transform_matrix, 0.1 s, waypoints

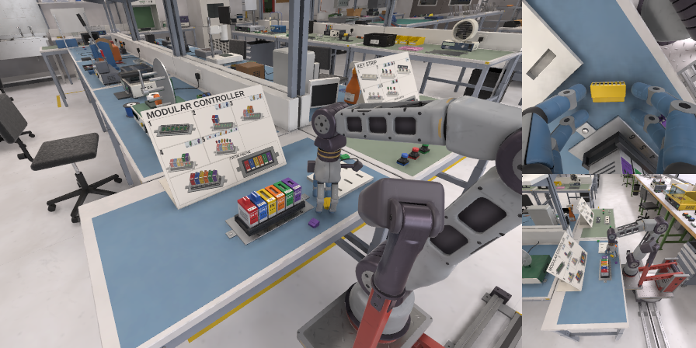R 539 10 17, 0 0 -100, -77 63 0, 54, tips 18 -35 147, 18 35 146, -18 35 146, -18 -35 146. Base. Camera 137 493 520, 69 -46 -55, -57 -82 -4
matrix: -0.633 -0.774 -0.004 0.539 -0.774 0.633 -0.003 0.010 0.004 0.001 -1.000 0.017; gripper: 0.054; thumb: 0.018 -0.035 0.147; index: 0.018 0.035 0.146; middle: -0.018 0.035 0.146; ring: -0.018 -0.035 0.146
base: 0.000 0.000 0.000

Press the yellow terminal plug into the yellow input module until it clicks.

matrix: -0.636 -0.772 -0.006 0.539 -0.772 0.636 0.000 0.010 0.004 0.005 -1.000 0.018; gripper: 0.045; thumb: 0.018 -0.030 0.147; index: 0.018 0.030 0.146; middle: -0.018 0.030 0.146; ring: -0.018 -0.030 0.146
